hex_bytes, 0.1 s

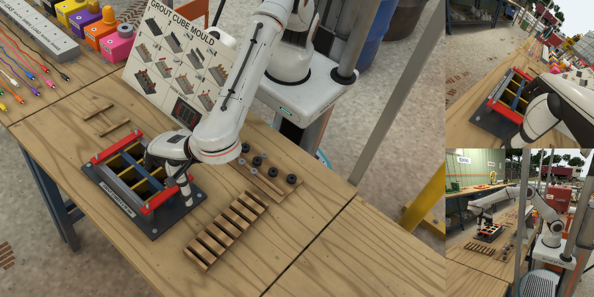R -76 896 627, -1 100 -2, -71 1 70, 96, tips 22 -13 176, 23 146 177, 8 62 110, -14 57 93, -30 56 85. Base. Camera 1011, 6 77 64, 100 -7 0

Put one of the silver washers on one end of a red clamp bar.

80080080080080080044A800800800800800800800800800800800800800800800800800800
